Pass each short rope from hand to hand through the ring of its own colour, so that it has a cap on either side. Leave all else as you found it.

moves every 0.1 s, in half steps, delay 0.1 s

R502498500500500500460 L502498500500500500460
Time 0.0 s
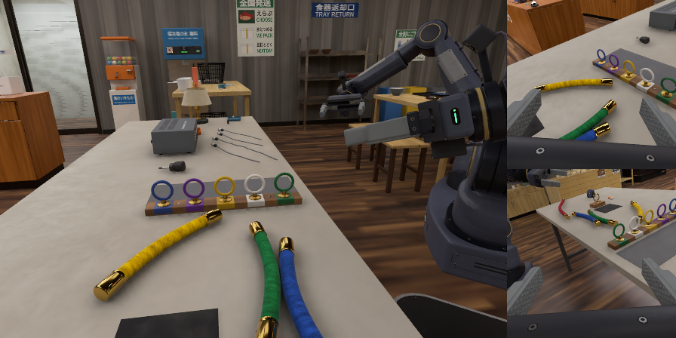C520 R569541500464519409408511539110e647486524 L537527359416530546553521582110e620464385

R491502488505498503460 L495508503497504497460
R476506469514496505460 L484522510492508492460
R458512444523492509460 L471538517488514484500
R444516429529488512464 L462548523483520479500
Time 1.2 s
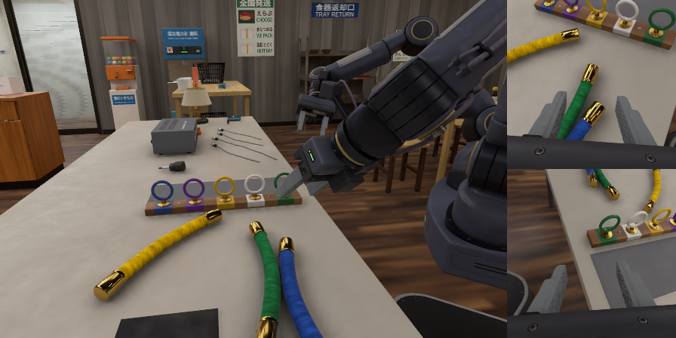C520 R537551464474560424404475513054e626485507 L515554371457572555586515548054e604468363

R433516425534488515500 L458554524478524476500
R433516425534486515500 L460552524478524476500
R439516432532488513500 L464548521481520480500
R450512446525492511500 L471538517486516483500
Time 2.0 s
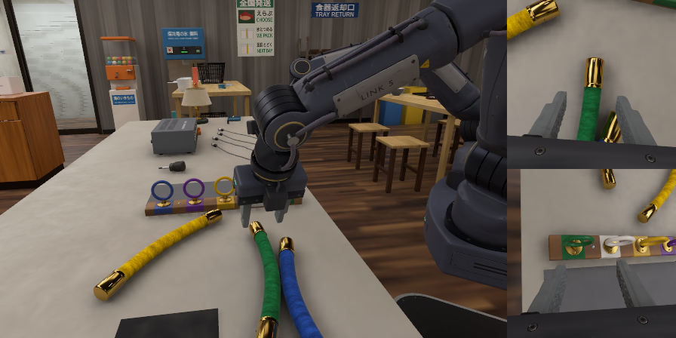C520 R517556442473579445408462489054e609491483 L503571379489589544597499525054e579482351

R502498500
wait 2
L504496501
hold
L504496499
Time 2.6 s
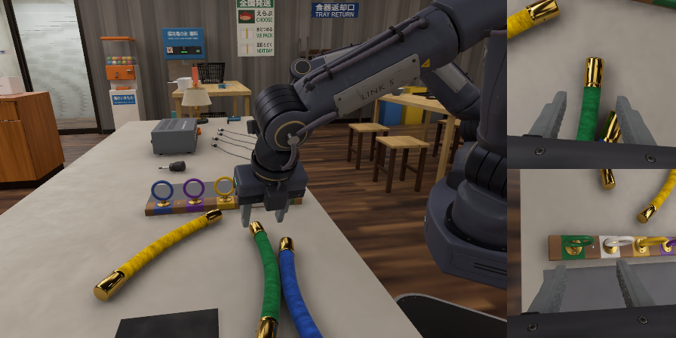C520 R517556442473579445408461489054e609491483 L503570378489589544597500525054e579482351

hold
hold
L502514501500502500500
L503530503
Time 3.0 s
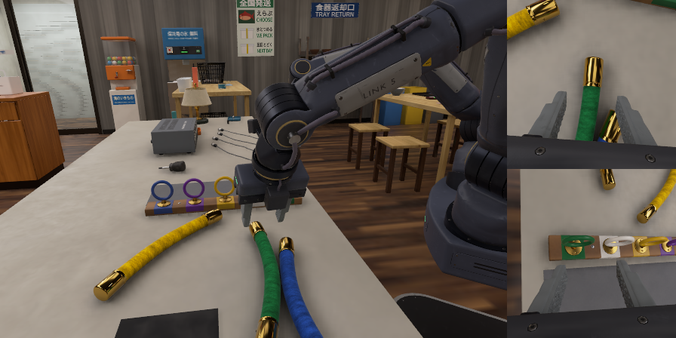C520 R517556442473579445408461489054e609491483 L503570378489589544597500525054e580481351

L503548503500502500500
L503552503500502502500e477524483
L503546503
L502532501500502500500
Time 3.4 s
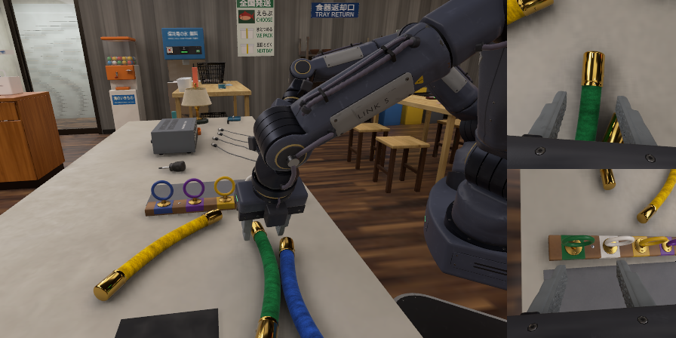C520 R517556442473579445408461489054e609491483 L503579379489589544597500524054e576485349

L504516501
hold
hold
hold
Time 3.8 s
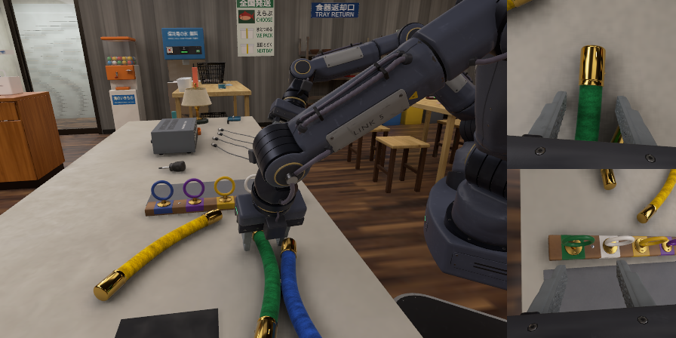C520 R517556442473579445408461489054e609491483 L503584379490589544597499523054e574487348

L502498500500500502460
L502498500500500502460
L502498500498500500460
L502498500498500500460
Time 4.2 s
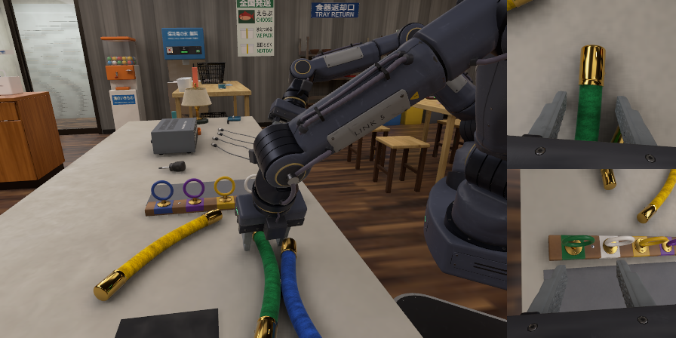C520 R517556442473579445408461489054e609491483 L503584379490589545597500523050e574487347

L502496501500500500464
hold
hold
hold
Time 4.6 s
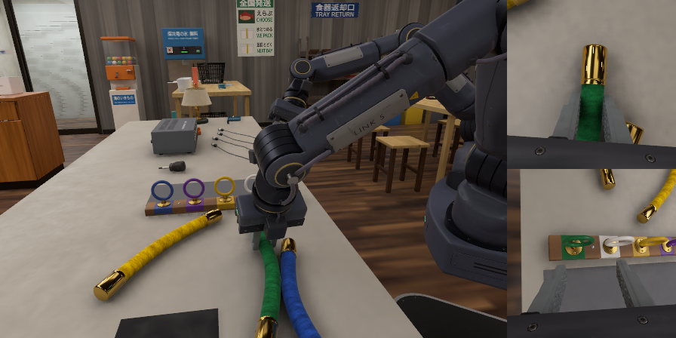C520 R517556442473579445408461489054e609491483 L503584379490589544597499523023e574487348

R502500501 L504486499500500502500
R502506500 L503462495
R502512500 L504432491500502502500
R502518500 L505406486501502504500
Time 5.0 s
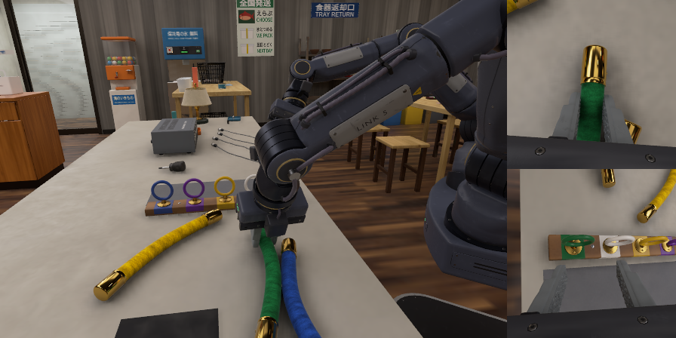C520 R517557442473579445408461489054e609491483 L503581378489589544597500523023e576485348

R502522500 L506390482501502504500
R501528498 L508388482501502504500
R501534496 L506388482503502503500
R501540494 L506384482503502503500
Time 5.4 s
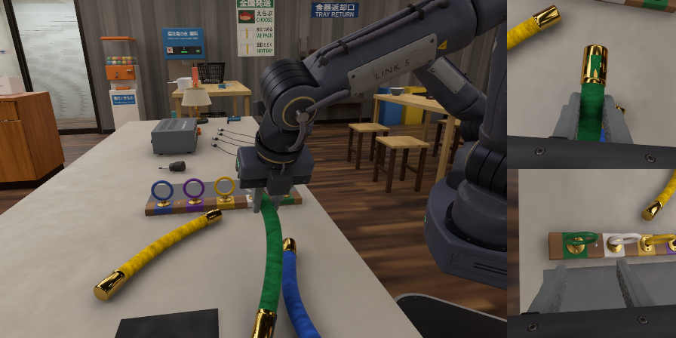C520 R517562441473579445408461489054e607493484 L504560375488589545598503522023e584478352

R500538492 L511386485501502504500
R499534488 L516390490501502506500
R500528484 L536400504502504510500
R500520482 L561424523505508513500
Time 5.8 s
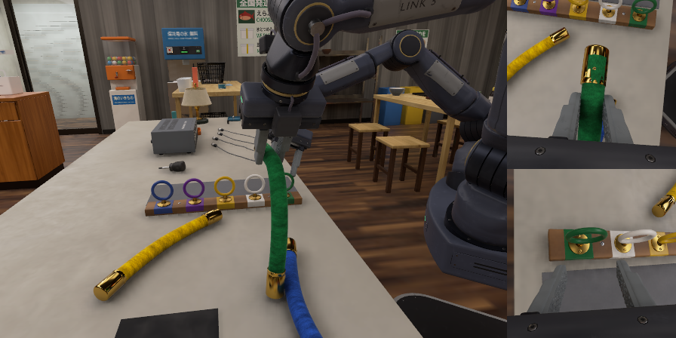C520 R516570440473579445408462489054e605496483 L506536372485587546598506520023e592474355

R502512481500500500500 L574464544506508515500
R500510484 L571510559503508514500
R499506486 L554554565502506510500
R500504490 L529580563501504506500
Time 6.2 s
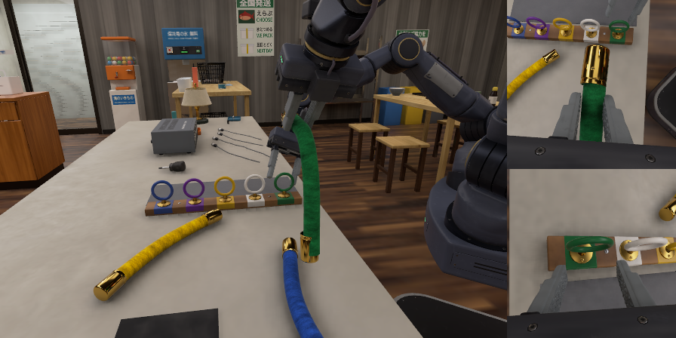C520 R516574436473579445408462489054e603498481 L519528380479584550598515516023e608467364

R501502494 L509592557
L500594553500502502500
L498598552
R504498499 L496598552
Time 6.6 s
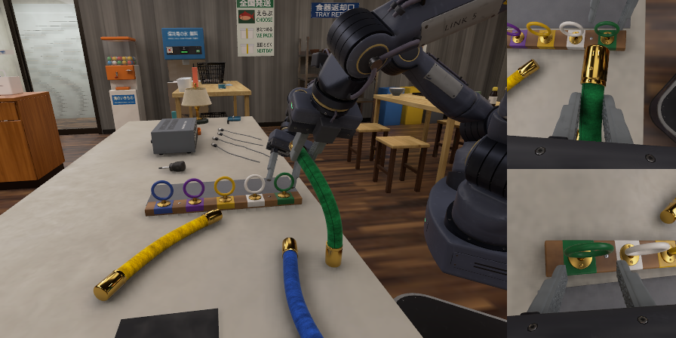C520 R515575434473579445408462489054e602498480 L522547392478583551597518514023e607467363

L496596554500500500500
L495594559e428532465
R502498501 L495572557
L496540552
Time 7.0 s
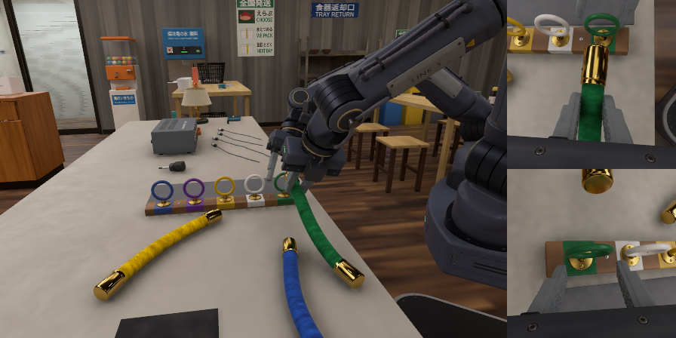C520 R516575434473579445408462489054e603498480 L520568404478583551598517513023e594472357

L497512542
hold
L501498504
hold
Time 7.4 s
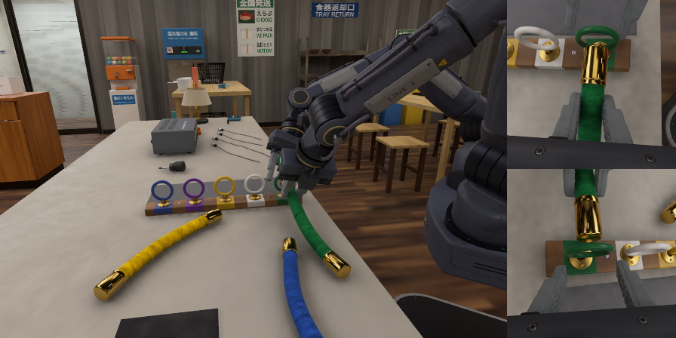C520 R516575434473579445408462489054e603498480 L520574412478583551598518513023e588475356

hold
hold
hold
R504498501
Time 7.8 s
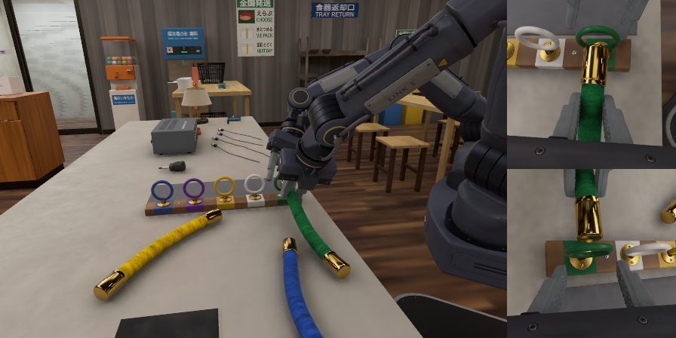C520 R516575434473579445408462489054e603498480 L519574412478583551598518513023e588475356

hold
hold
hold
R502496501 L501496506494504499500
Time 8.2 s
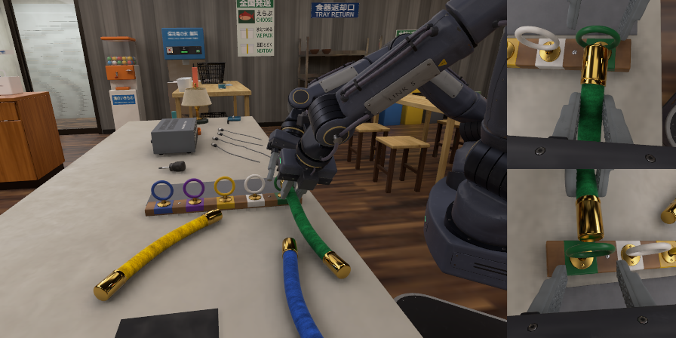C520 R516575434473579445408462489054e603498480 L519574412478583551598518513023e588475356

L500494510487506497500
R502498501500502502500 L499494523487506497500
L498496533
L497496542
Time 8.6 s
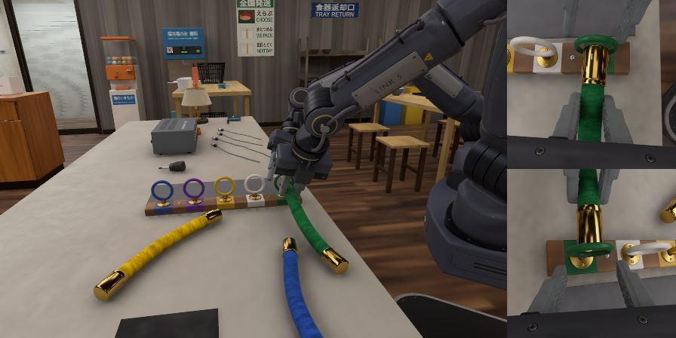C520 R516575434473579445408461490054e603497480 L519573415481587545598517509023e586475357

L497496542498500500500
L497496540
L498496535
L501498520
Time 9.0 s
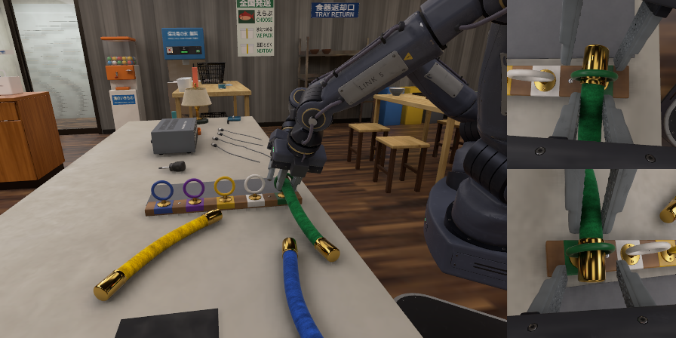C520 R516574434472579446408461490054e603497480 L518573424481588544598517508023e582476360

hold
hold
hold
hold
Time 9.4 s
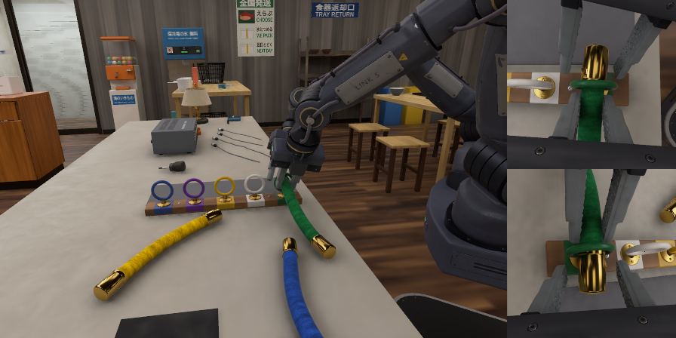C520 R516574434472579446408461490054e603497480 L518573425481588545598517508023e581477361

hold
R502498501499500502460
R502498501499500502460
R502498501500500500460
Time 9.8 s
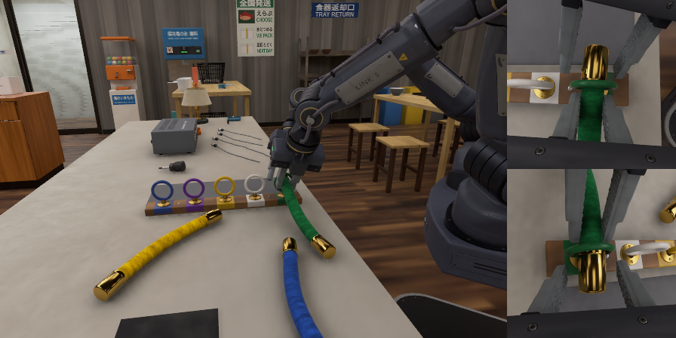C520 R516574434472579445409460490054e603497481 L518573425481588545598517508023e581477361

L502498501
hold
R502498500500500500460
R502498500500500500470
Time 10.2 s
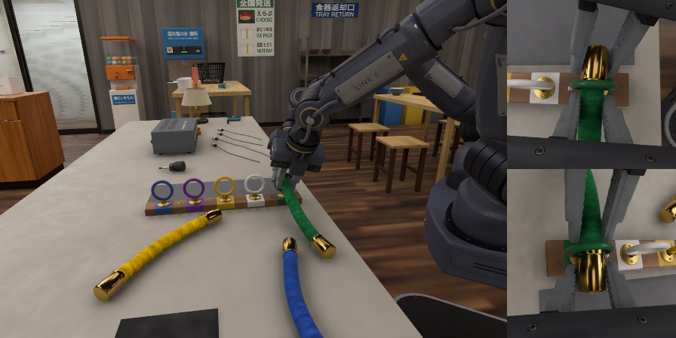C520 R516574434472579445409461490027e603497481 L518573425482588544598516508023e581477361

hold
hold
hold
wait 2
L502496501500500502531
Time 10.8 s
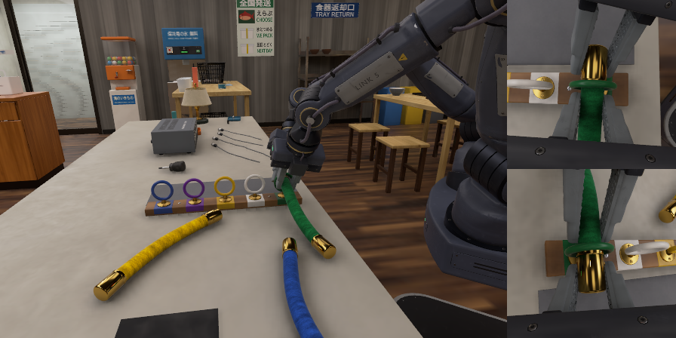C520 R516574434472579445409461490027e603497481 L518573425482588544598517508023e581477361

hold
hold
hold
L502498500
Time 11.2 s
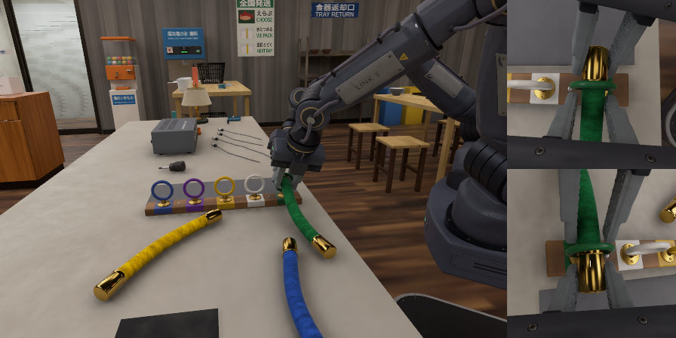C520 R516575434472579445408461490027e603497481 L518573425481587545598517508038e581476361

hold
R502496501
hold
R502498510499502496500 L503488497
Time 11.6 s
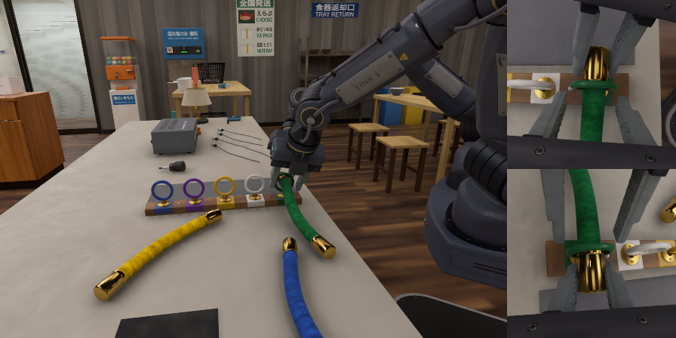C520 R516575434472579445408461490027e603497480 L518573425481587545598517508054e581476361

R503500524498504490500 L506468492
R504502542496506482500 L494452481500506500500
R505506558497506476500 L469446466496516499500
R503510567498506472500 L440462454494524499500
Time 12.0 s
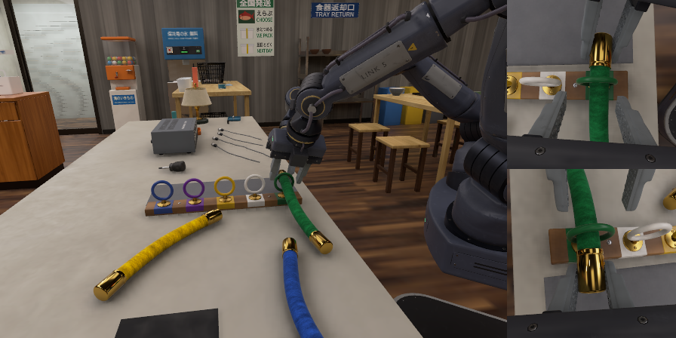C520 R516575440478580445405469494027e602499482 L517566422482588545598517505054e584475360

R505514565496508472500 L422490455492532500500
R504520563496508472500 L411510455490536500500e413556489
R506526560496506474500 L410514455490536500500e410566492
R506524550497506478500 L411514455490536500500
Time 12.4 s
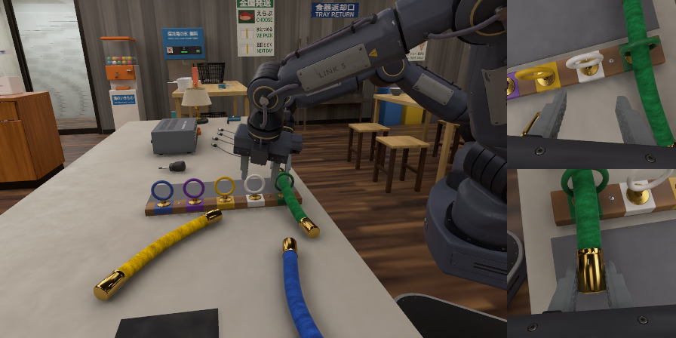C520 R517579454492582443401490499027e598507486 L499564413493590542597516481054e573482358

R505518538498504484500 L410514455488538503500
R503510522500502490500 L410514459490536502500
L415512460490532502500
L421510461490530502500
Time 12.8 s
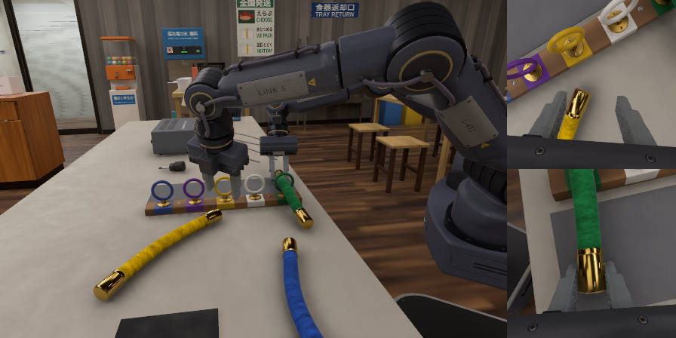C520 R517583461499582443400500502027e594515489 L480568403504593537588514455054e555497360

L435508468492524502500
L453506476494518501500
L477502489
hold
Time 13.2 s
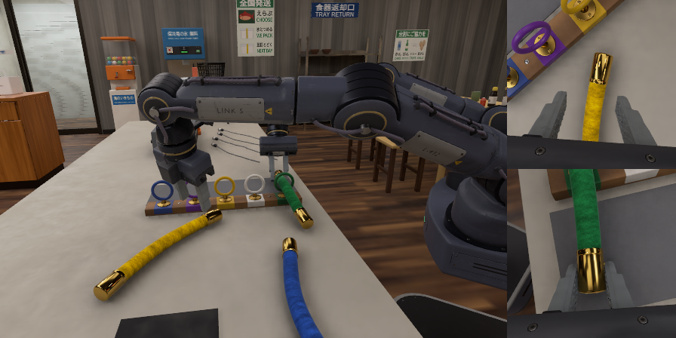C520 R517583461499582443400500502027e594516489 L468570397509595531579512440054e542515370

L502496500
R502498501
hold
R502498501500500500527 L504502501500500500500
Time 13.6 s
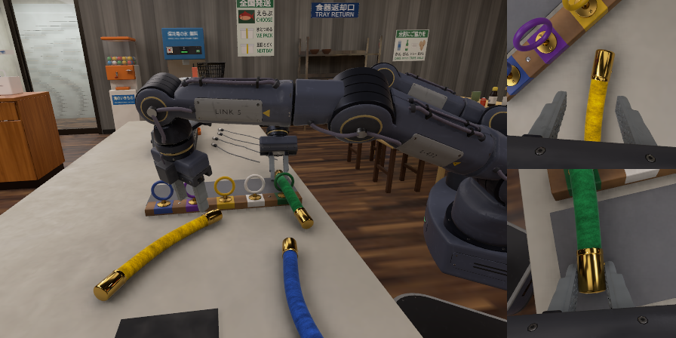C520 R517583461499582443400500502027e594516489 L467570397508595531579512440054e541517371

L504516501501502498500
L506532501501502494500
L509548502500502490500
L511552502502502489500
